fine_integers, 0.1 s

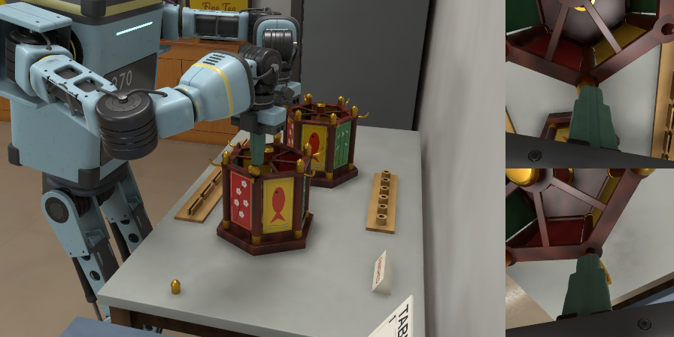R 461 -134 236, -1 0 -100, 95 -30 0, 0. L 448 63 237, 0 1 -100, -95 30 0, 0. Base. Camera 765 -1132 690, -27 87 -42, 95 30 0
46054,-13392,23617,25326,18586,-124,0,44821,6281,23731,-18562,25265,52,0,0,0,0

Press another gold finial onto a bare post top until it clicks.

46026,-13398,23813,25366,18610,19,0,44967,6273,23940,-18541,25238,31,16,9,-14,-4
